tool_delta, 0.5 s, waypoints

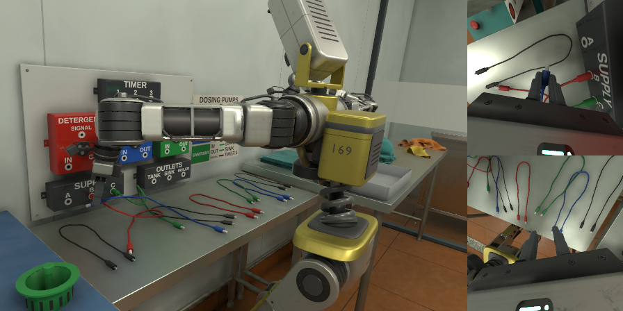R 187 181 1256, -30 93 -21, 16 26 95, 30. L -348 357 831, -18 98 -5, -30 -1 95, 15. Base. Camera 460, 2 24 97, 100 -8 0

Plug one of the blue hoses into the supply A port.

R500500500 L534512520467534593486 B500500500
